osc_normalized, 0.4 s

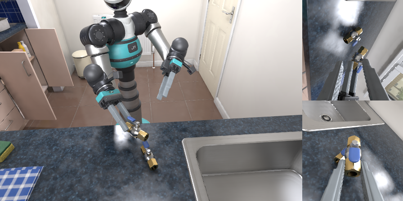R 434 -367 96, 86 -12 -50, 9 -93 36, 26. L 444 -204 136, 28 -83 -49, 68 -19 70, 34. Camera 774 -629 523, -53 59 -61, 75 66 -2

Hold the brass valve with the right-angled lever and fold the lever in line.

[-0.070, -0.217, 0.006, 0.287, -0.050, -0.350, 1.00, 0.000, 0.000, 0.000, 0.000, 0.000, 0.000, 0.14]
